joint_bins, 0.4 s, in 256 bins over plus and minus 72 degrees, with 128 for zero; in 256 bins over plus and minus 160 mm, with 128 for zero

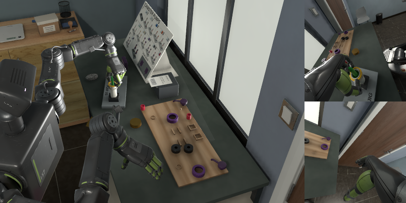R joints 106 19 -76 111 -106 103 -92, 426 -2 281, 0 0 -100, 100 0 0, 96, tips 15 -12 123, 21 106 124, 4 106 125, -13 107 122, -28 104 102. L joints 96 113 -97 68 127 -97 -78, 170 625 111, -15 -20 -97, -77 64 -1, 24, tips 16 -20 107, 16 -73 108, 6 -45 63, -10 -43 56, -22 -41 51. Torso joints 422. Base. Camera 565 -705 1183, -11 75 -65, 99 15 0

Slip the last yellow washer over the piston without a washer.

128 128 128 128 128 128 128 255 128 128 128 128 128 128 128 128 128 128 128 128 128 128 128 129 131 128 133 127 133 126 23 128 128 128 128 128 128 128 128 128 128 128 128 128 128 128 128 128 128 128
